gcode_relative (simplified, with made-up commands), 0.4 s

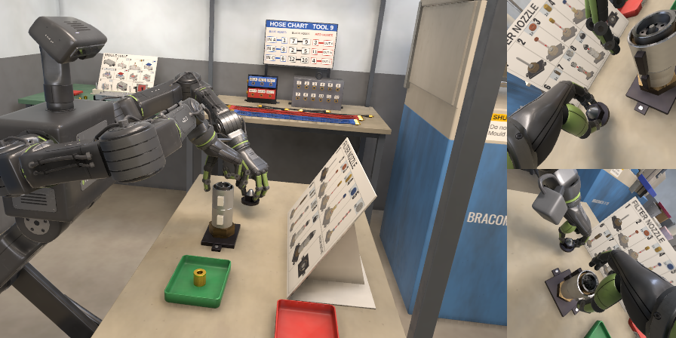R 432 41 155, 0 -1 -100, 87 50 -1, 75, tips 15 2 124, 24 92 126, 6 92 125, -10 40 66, -22 39 60. L 494 176 76, 0 0 -100, -86 51 0, 28, tips 16 -25 124, 23 -68 125, 4 -67 125, -10 -43 56, -22 -42 51. Base. Camera 581 -942 572, -7 94 -35, 99 10 6

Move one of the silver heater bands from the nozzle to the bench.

T1 G91 G1 X-0.3 Y0.9 Z-14.4 A0.0 B0.0 C0.0 S75.0
T2 G91 G1 X-0.6 Y0.4 Z-37.6 A0.0 B0.0 C0.0 S12.9
